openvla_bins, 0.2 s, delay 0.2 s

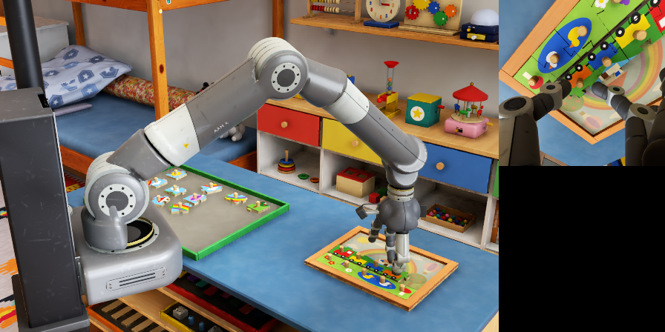R 355 231 1477, 2 92 39, -4 -39 92, 28, tips 0 -27 176, 30 109 169, 0 24 178, -30 113 167. Base. Camera 845, -2 -92 -39

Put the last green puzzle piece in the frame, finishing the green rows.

101 109 153 128 128 128 47 128 128 128 128 129 127 128 128 128 128 130 128 128 128 128
